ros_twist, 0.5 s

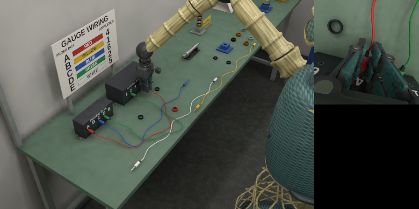R 801 -346 52, -1 0 -100, 39 92 0, 12. Base. Camera 454 1111 1226, 15 -74 -65, -98 -19 0

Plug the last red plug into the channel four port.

twist: {linear: {x: 0.019, y: -0.008, z: 0.001}, angular: {x: 0.00, y: 0.00, z: 0.00}}
gripper: {position: 0.000}
cmd_vel: {linear: {x: 0.000, y: 0.000}, angular: {z: 0.000}}
